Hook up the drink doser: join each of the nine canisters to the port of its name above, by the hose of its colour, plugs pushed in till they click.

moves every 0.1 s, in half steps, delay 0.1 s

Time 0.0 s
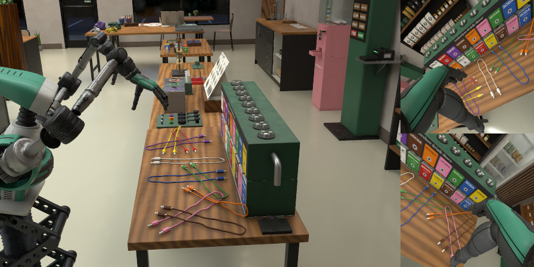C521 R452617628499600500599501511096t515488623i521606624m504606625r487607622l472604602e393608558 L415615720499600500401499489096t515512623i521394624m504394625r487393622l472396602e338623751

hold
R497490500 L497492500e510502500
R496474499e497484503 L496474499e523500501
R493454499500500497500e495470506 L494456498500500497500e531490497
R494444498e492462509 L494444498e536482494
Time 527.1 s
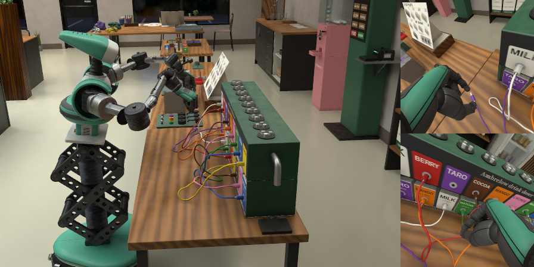C521 R488661750507598521597498477000t515540624i517551625m506543572r490540564l479539558e439639670 L484655824517596479445491417013t515473624i515433625m506457574r490460566l478461560e402621878

R503550628512510495500m500500497l500500498e546522601 L427498616524562512500e371522565
R503554628514510496500t501504499i501496499r500501498l500501498e537528603 L431496612525562508500e370526550
R503558625514510496500m500501498e528532607 L434498604523562506500
R502564623512512495500e518534606 L449498583522554505500
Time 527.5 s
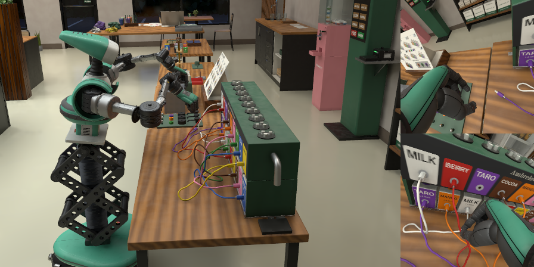C521 R489671777511595528595498470000t515540624i517552626m506543569r490541561l479540555e447644691 L469654848503599490415497447013t515473624i515433625m506457574r490460566l478461560e377626890

R504568620512512495500t500504498e510534607 L464500559519544503500
R503572619512510495500e500534607 L481500529512526502500
R504576615512510495500e491536604 L492500509504510501500
R502578611514510493500e483536602 L500498500
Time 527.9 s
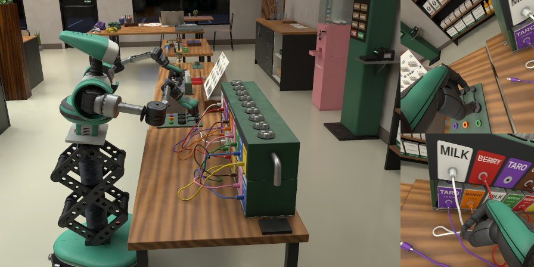C521 R490685802516592534593498462000t515540624i517551626m506544568r490541561l479540555e448651713 L463654858500600500405500470013t515473624i515433625m506457574r490460566l478461560e367629891

R501580602511510493500e474536598
R501574584509508495500e471532582
R500562562507506495500i500497499e473524564
R500538531
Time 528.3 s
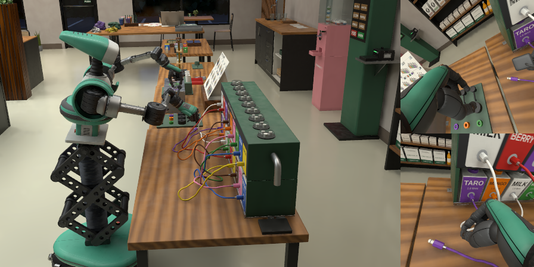C521 R491700821522589540590497456000t515540624i517551626m506544568r490541561l479540555e443657730 L463654859500600500405500470013t515473624i515433625m506457574r490460566l478461560e367629891

hold
R503500497
hold
Rt500504499
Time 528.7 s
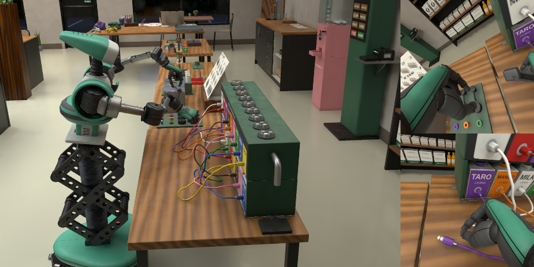C521 R491703824524588540589496455000t515540624i517551626m506544568r490541561l479540555e442658732 L463654858500600500405500470013t515473624i515433625m506457574r490460566l478461560e367629891

Rt500502499i500499499m500500501
R500500500t500495500i499506501m500499503r500500502l500500502
Rt500488500i498514500m500499505r500498503l500499504
R500500500t500487500i498516500m500500505r500498503
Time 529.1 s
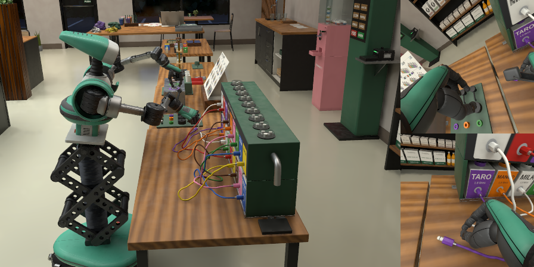C521 R491703824524588540589496455000t515536624i516556626m506543571r490540562l479540556e442658732 L463654858500600500405500470013t515473624i515433625m506457574r490460566l478461560e367629891

Rm500500502r500499503l500499503
Rm500500502
Ri500502500
Rr500501501
hold
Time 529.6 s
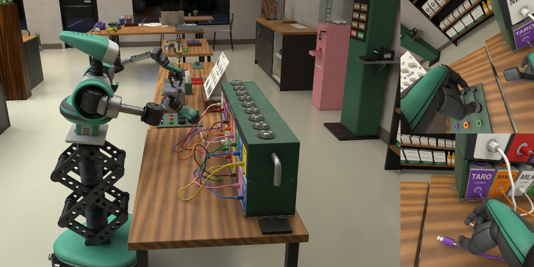C521 R491703824524588540589496455015t515526624i515568626m506543574r491540566l479539559e442658732 L463654858500600500405500470013t515473624i515433625m506457574r490460566l478461560e367629891

hold
R498506512
R496520530503498500500t500501500
R491534542503496500500
R492546538
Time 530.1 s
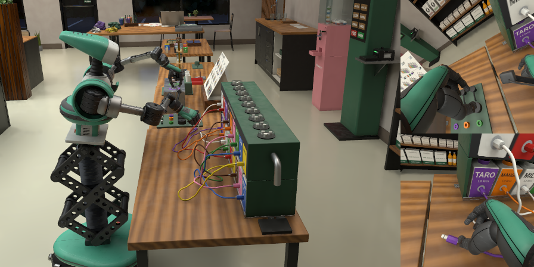C521 R490708830523588542590497457014t515527624i515568626m506543574r491540566l479539559e440659737 L463654858500600500405500470013t515473624i515433625m506457574r490460566l478461560e367629891

R494546523500498500500
R497538510
R499526502t500500501
R500520500
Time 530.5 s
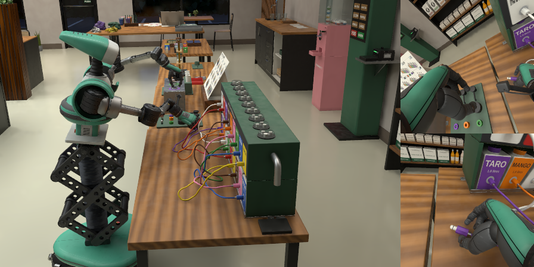C521 R489715832523588542590497457014t515527624i515568626m506543574r491540566l479539559e436662741 L463654858500600500405500470013t515473624i515433625m506457574r490460566l478461560e367629891

R500514500
hold
hold
R501504498t500503500i500498500
Rt500505500i500496500
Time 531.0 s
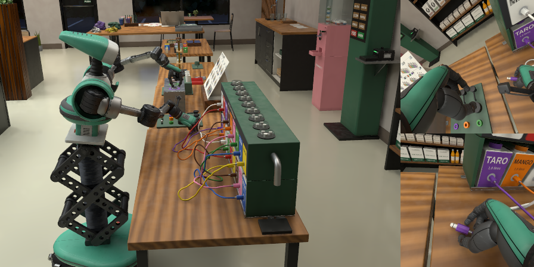C521 R489716832523588542590497457012t516528625i515567626m506543574r491540566l479539559e436663741 L463654858500600500405500470013t515473624i515433625m506457574r490460566l478461560e367629891

hold
Rt499505500i500496500
Rt499505500i500496500
Rt499506499i500496500
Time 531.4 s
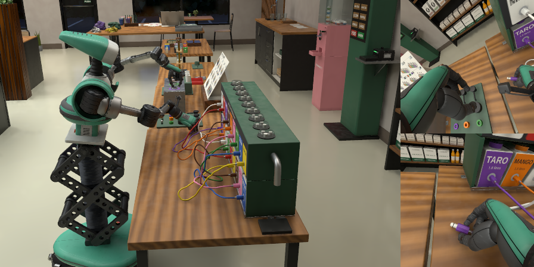C521 R489716832522588542590497457007t516532625i515563626m506543574r491540566l479539559e436663741 L463654858500600500405500470013t515473624i515433625m506457574r490460566l478461560e367629891

Rt499506499i501495500
Rt499506498i501495499
Rt500517494i503484494m500500497r499500498l500500498
Rt502528488i505474487r500500497l501500497
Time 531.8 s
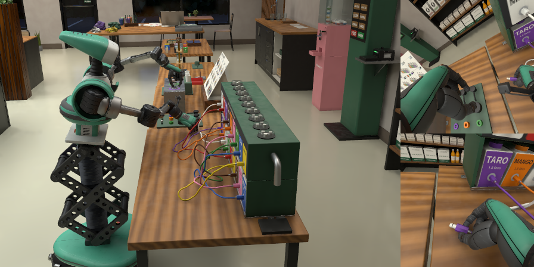C521 R489716832523588542590497457003t517534624i516561626m506543573r490540565l478539559e436663741 L463654858500600500405500470013t515473624i515433625m506457574r490460566l478461560e367629891

Rt502531486i505471485m500500497
Rm500500497r500500497l501501497
Rm500500497r500500497
Rm500500497l500500498
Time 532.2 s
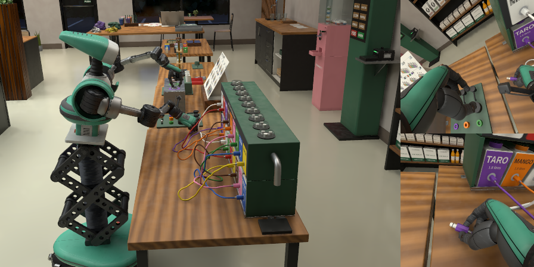C521 R489717832523588542590497457002t517535624i516560625m507544570r490540562l479540555e436663741 L463654858500600500405500470013t515473624i515433625m506457574r490460566l478461560e367629891

Rm500500497r500500497l500500498
hold
Rm500500497r500501497l500501498
hold
Rm500500497l500501498
Rr499501499
R500486497
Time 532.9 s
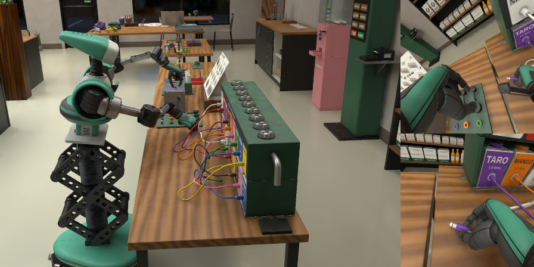C521 R489717832523588542590497457002t517535624i516560625m507544564r490541557l478541552e436663741 L463654858500600500405500470013t515473624i515433625m506457574r490460566l478461560e367629891

R497460495m500501498r499501499l500501499e513480490
R488430490500504500500t502527488i504474488r500501499e521470484
R478410479502512501500t501519493i503482493e522468482
R469400469502520504500t501515495i502485495m500501499r500501499e524460481
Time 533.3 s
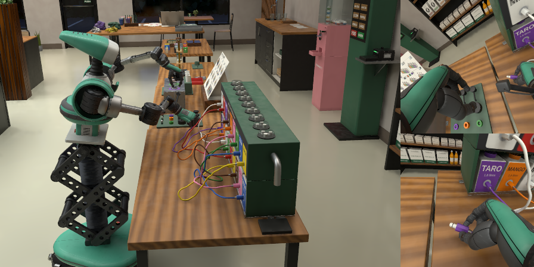C521 R487705830524588541589497454003t516535624i517560625m507545563r490542556l478542551e439658738 L463655858500600500405500470013t515473624i515433625m506457574r490460566l478461560e367629891

R465394461503524505500t501518493i502482493r500501499e527446480
R460396454503526505500t501521492i502479492e529430480
R461400447503528505500t502524490i503476490m500500501e528416479
R463404438503532505500t503527489i504473488e523408475
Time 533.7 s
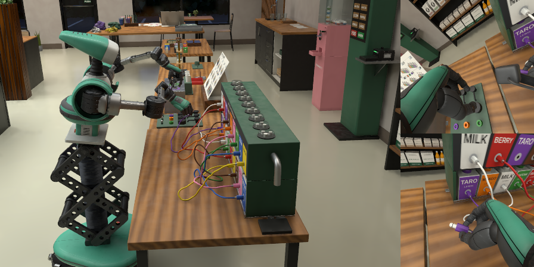C521 R479682820529587539578502437003t516535624i517561625m507545562r490543556l478542551e445645733 L463655859500600500405500470013t515473624i515433625m506457574r490460566l478461560e367629891

R468410429505534507500t504530487i505470486e518406468
R474426416506538508500e516416459
R485444402506542508500i506471486e513430446
R501464392506544508500e510438438
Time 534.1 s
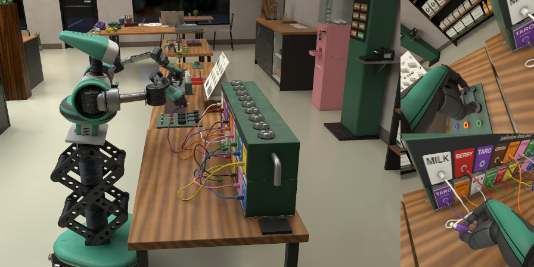C521 R475669805535587535562507422003t517535624i516560625m507545563r490543556l478542551e448629725 L463655859500600500405500470013t515473624i515433625m506457574r490460566l478461560e367629891

R519482389506544508500e506442427
R535496389506542505500e503454424
R547502391506540505500e501476423
R557502397507536504500
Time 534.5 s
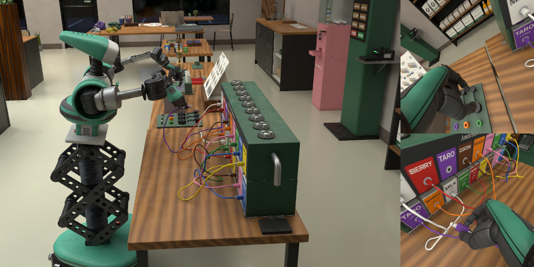C521 R482667780541587528533514407003t517535624i515560625m507545563r490543556l478542551e449620710 L463654859500600500405500470013t515473624i515433625m506457574r490460566l478461560e367629891

R566502402507534504500t502526489i505474488
R574504408506532502500t500518493i503481493m500500499
R581502414504532501500t499513495i502486495
R590502429504526501500e496500471
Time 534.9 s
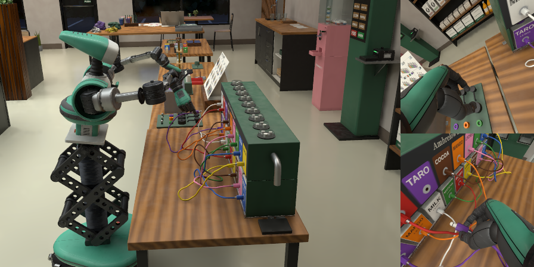C521 R495668764545586523514518403003t517535624i515561625m507545562r490543556l478542551e449623698 L463654858500600500405500470013t515473624i515433625m506457574r490460566l478461560e367629891

R596500444503518500500
R593498466503510500500t501517494i503483494m500500501
R581500490t501521492i503480492
R559498504t502524491i504478491
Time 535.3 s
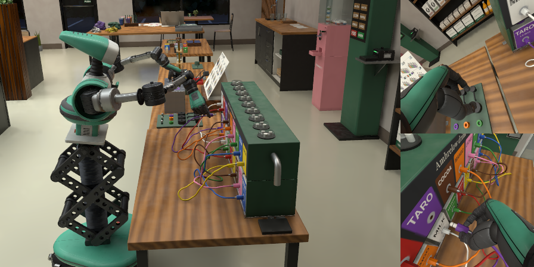C521 R514668755547586521505521402004t517534624i515560625m507545562r490543556l478542551e449623698 L463654858500600500405500470013t515473624i515433625m506457574r490460566l478461560e367629891

R528498507500500497500t502526489i505475489
Rt502529488i505472487
Rt501521492i504479491
Rt500513496i502486495m500500499
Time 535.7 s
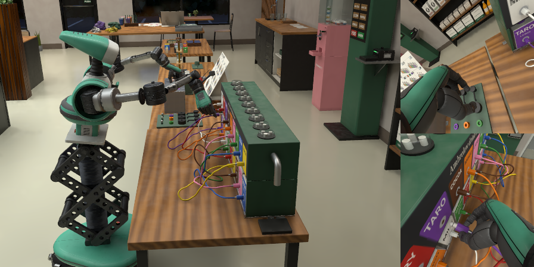C521 R517668756548586521505521402003t517535624i516560625m507545563r490543556l478542551e449623700 L463654858500600500405500470013t515473624i515433625m506457574r490460566l478461560e367629891

hold
R503502500
R510506500
R516510500
